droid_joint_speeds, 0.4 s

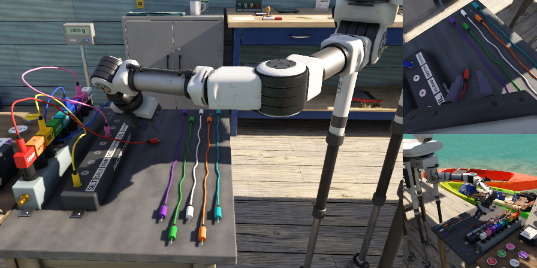R joints -36 87 92 79 -123 -89 -90, 745 -136 69, -41 -41 -81, -73 69 2, 32. Torso joints 626. Base. Camera 862 699 479, -26 -85 -46, -95 30 -1

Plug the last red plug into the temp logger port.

[0.01, -0.05, 0.02, -0.01, 0.02, 0.02, 0.01, 0.71, 0.000, 0.000, 0.000, 0.000]
